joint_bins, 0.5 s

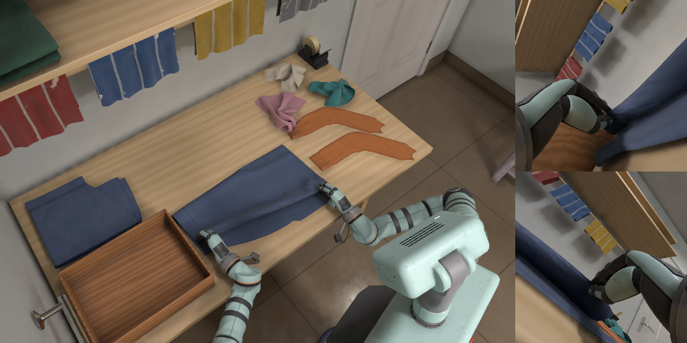R joints 12 58 -46 121 -45 -86 134, 476 -299 849, 89 -20 -42, 41 -9 91, 1, tips 15 31 104, 18 45 105, 5 43 105. L joints 61 34 -73 86 -21 -74 129, 658 66 844, 83 -7 -56, -56 5 -83, 4, tips 12 -29 104, 18 -45 106, 3 -46 105. Torso joints 195. Base. Camera 178 421 2052, 35 -44 -83, -77 -63 2

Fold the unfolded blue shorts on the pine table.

128 128 128 128 128 128 128 82 128 120 129 128 136 129 128 133 128 128 128 128 128 128 128 128 81 128 137 130 128 121 128 128 122 128 128 128 128 128
